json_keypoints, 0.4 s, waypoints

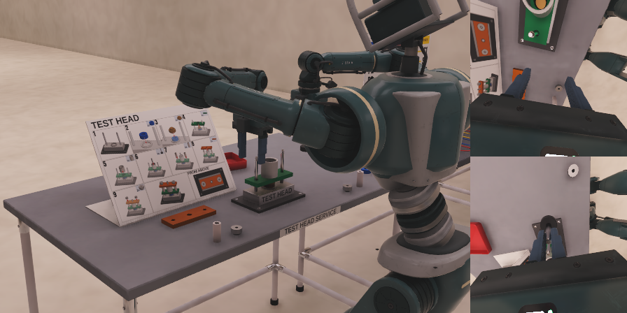R 435 -135 196, 0 1 -100, -100 0 0, 11. L 413 121 170, 0 0 -100, -100 0 0, 65. Base. Camera -645 1149 628, 71 -64 -30, -67 -74 0
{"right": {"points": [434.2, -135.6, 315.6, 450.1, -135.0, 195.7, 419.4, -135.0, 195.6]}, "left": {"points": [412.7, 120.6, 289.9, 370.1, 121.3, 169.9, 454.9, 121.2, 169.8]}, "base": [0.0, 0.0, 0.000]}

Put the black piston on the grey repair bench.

{"right": {"points": [420.8, -225.2, 245.1, 431.2, -225.0, 125.1, 411.2, -224.9, 125.0]}, "left": {"points": [450.9, 18.3, 290.1, 408.7, 18.4, 170.0, 493.5, 18.4, 170.2]}, "base": [-0.1, 0.0, 0.000]}
